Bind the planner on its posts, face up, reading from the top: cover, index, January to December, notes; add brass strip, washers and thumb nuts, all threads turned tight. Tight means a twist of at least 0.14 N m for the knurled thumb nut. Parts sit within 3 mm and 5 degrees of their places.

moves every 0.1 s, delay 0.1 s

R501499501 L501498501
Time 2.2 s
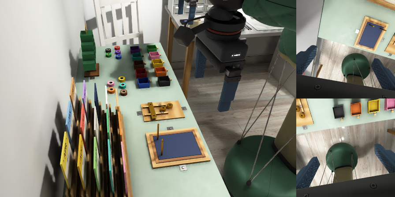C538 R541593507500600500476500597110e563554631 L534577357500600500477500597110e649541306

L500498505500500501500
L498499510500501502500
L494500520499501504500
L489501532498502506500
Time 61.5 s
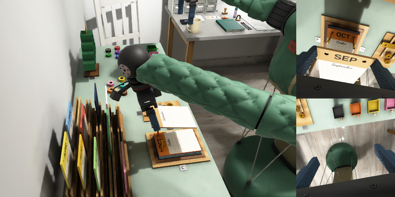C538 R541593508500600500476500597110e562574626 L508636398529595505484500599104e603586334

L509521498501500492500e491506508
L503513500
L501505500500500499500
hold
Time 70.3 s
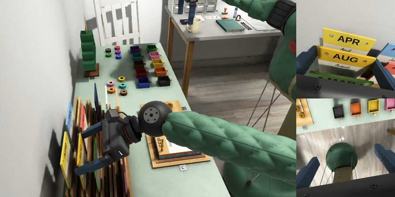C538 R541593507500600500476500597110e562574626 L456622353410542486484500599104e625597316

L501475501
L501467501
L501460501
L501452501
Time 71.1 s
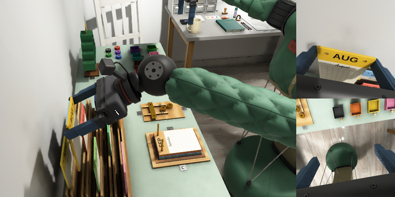C538 R541593507500600500476500597110e562574626 L457589353411543486484500599104e625582317

L508465508503499487500
L511477509503499483500
L512488510503500481500
L513492510503500481500
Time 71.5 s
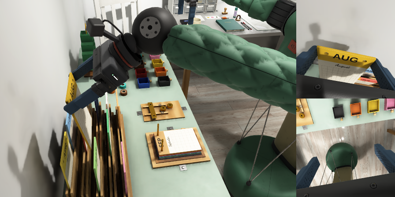C538 R541593508500600500476500597110e562574626 L460576356421560487484500599104e622570322

L513494511504500481500
L515496511504500481500
L517501512503500481500
L520509514503500481500
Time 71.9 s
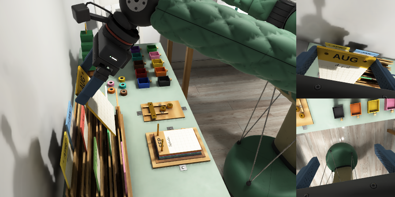C538 R541593508500600500476500597110e562574626 L466575360441580491484500599104e616564329

L523518517503500481500
L526529520503500482500
L529536522503500482500
L531541523503500482500
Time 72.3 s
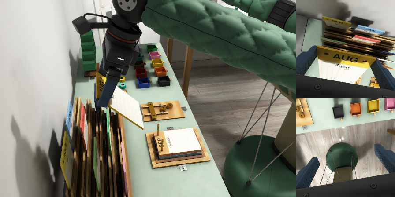C538 R541593508500600500476500597110e562574626 L476585368465594494484500599104e613563332

L530542523503500483500e490514504
L529543523503500484500e489515504
L530543523503500484500e489517504
L531543523504500483500e488520504
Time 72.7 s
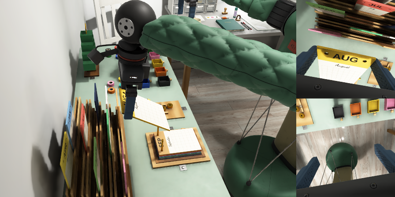C538 R541593508500600500476500597110e562574626 L488604378489599498484500599104e611567332

L531543523504499483500e487521505
L530541523503499484500
L530542523503500484500
L530541523503500483500
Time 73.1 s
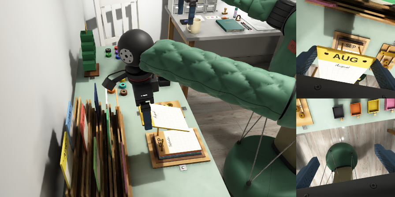C538 R541593508500600500476500597110e562575626 L501622388513599502483500599104e609574331

L528539521503500484500
L524540518503500485500e485523509
L517536512502500487500
L509526506502500491500
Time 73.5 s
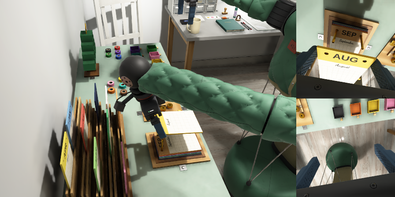C538 R541593508500600500476500597110e562574626 L512640396536593506483500599104e605583333

L504517502501500495500
L502507500
hold
hold
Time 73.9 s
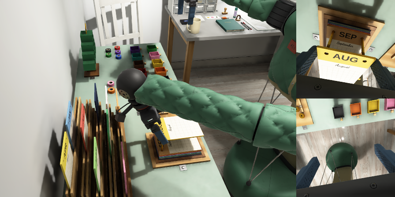C538 R541593508500600500476500597110e562574626 L513647397542591507484500599104e603588334

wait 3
L501499499
hold
L501499499
hold
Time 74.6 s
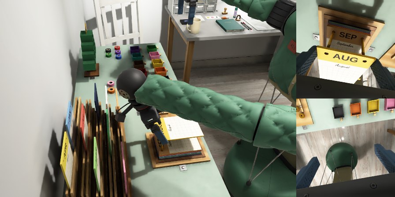C538 R541593508500600500476500597110e562574626 L513647397542591507484500599104e603588334

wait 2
L503500500
L503502500
L503504499
L502504500
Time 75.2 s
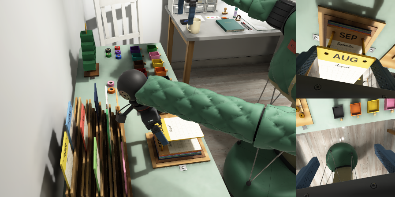C538 R541593508500600500476500597110e562574626 L513648397542591507483500599104e603588334

L501504500
L501503500
hold
L501499500
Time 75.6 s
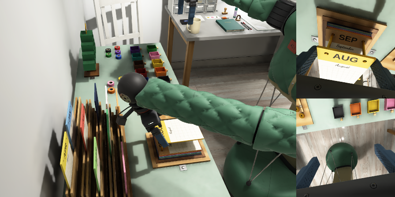C538 R541593508500600500476500597110e562574626 L513650396542591507484500599104e603589334

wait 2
L501503499
L501509499
L502517500
L502521500e492512506
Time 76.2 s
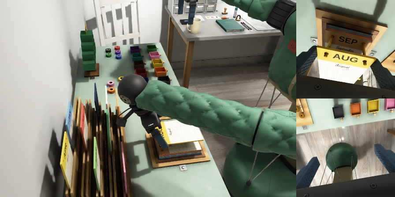C538 R541593508500600500476500597110e562574626 L513652396542591507484500599104e603591334

L501520500e493511506
L501512500501500500500
L501505500
hold
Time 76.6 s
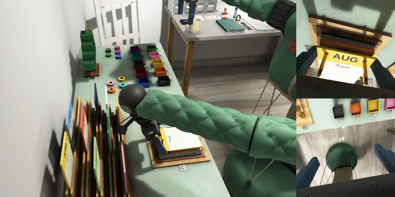C538 R541593508500600500476500597110e562575626 L513661397542591507484500599104e602594334

hold
hold
L501499500500500500510
hold
hold
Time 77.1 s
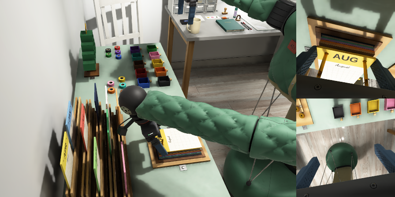C538 R541593508500600500476500597110e562575626 L513661397542591507484500599110e602594334

hold
L502497500
L501492500
L501484499500500502500
L501472499499500507500
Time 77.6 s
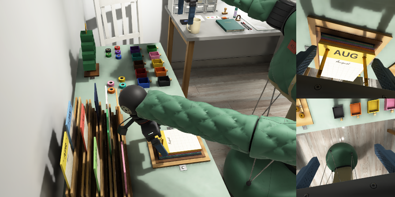C538 R541593508500600500476500597110e562575626 L514660397542591507484500599110e603594334

L501463500497500513500
L497461499497501517500e510481493
L491465498497500518500e510482494
L484472497497500519500
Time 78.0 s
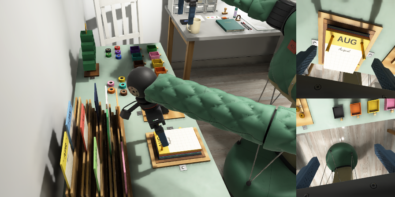C538 R541593508500600500476500597110e562574626 L513647396526596504484500599110e608586329

L479478496497500519500
L476484495497500519500
L474487494497500519500
L473488494497500519500
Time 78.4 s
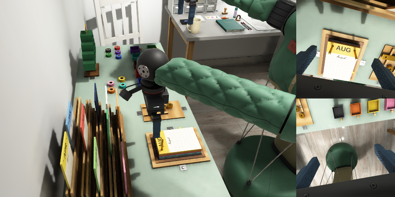C538 R541593508500600500476500597110e562574626 L504637395498600500484500599110e612581327

L472486494496500519500
L473486494496500519500e499499501
L472486494497500520500e500500500
L473486494497500520500
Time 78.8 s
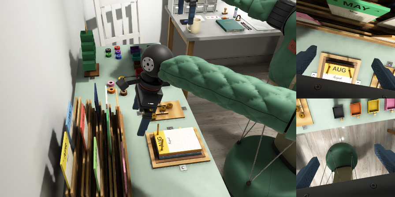C538 R541593508500600500476500597110e562574626 L492632393471596495484500599110e614580326

L473487495497500519500
L473486495497500519500
L473485495497500519500
L473484495496500519500
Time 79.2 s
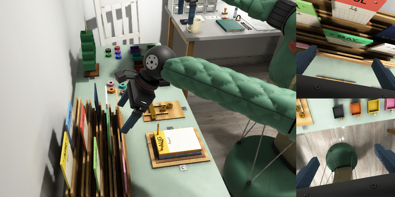C538 R541593508500600500476500597110e562574626 L478626390443582491484499599110e615581324

L474485494496500520500
L474485494497500520500
L475485494497500519500
L477485495497500518500
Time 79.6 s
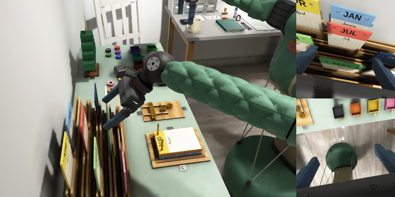C538 R541593508500600500476500597110e562574626 L467621388424564488484500599110e615583324

L480486496497500516500
L485489498498500512500
L492492499499500508500
L497495499
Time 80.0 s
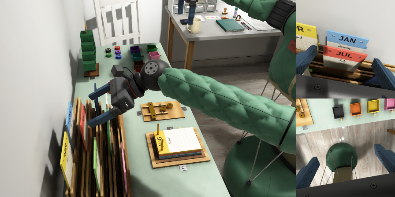C538 R541593508500600500476500597110e562574626 L458616387412546486484500599110e613588325

hold
L501499500
hold
hold
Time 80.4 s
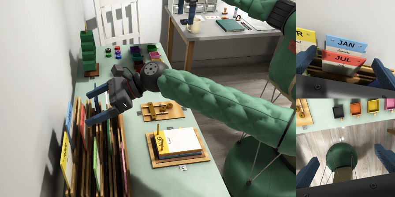C538 R541593508500600500476500597110e562574626 L457615386411543486484500599110e613589325

L498500499
L496503499
L492507499
L490511498
